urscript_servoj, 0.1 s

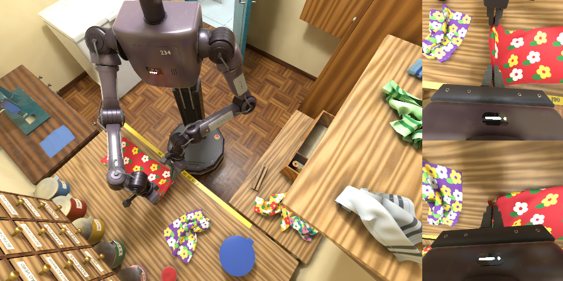R joints 41 4 -29 59 -71 -67 128, 587 -43 922, 18 9 -98, -52 -83 -18, 3. L joints 8 26 -51 108 2 -61 21, 474 20 924, 59 -20 -78, -51 -84 -17, 3. Torso joints 863. Base. Camera 691 266 1879, -41 -7 -91, -9 99 -4
servoj([0.7128, 0.0700, -0.5104, 1.0335, -1.2418, -1.1636, 2.2313]) # right
rq_move(247) # right
servoj([0.1408, 0.4525, -0.8845, 1.8845, 0.0387, -1.0651, 0.3688]) # left
rq_move(248) # left
set_torso([0.863])
set_base([0.000, 0.000, 0.0000])

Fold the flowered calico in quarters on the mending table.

servoj([0.6965, 0.0817, -0.4851, 1.0738, -1.2777, -1.1672, 2.2520]) # right
rq_move(243) # right
servoj([0.1655, 0.4575, -0.9265, 1.8975, 0.0821, -1.0888, 0.3591]) # left
rq_move(251) # left
set_base([0.000, 0.000, -0.0002])
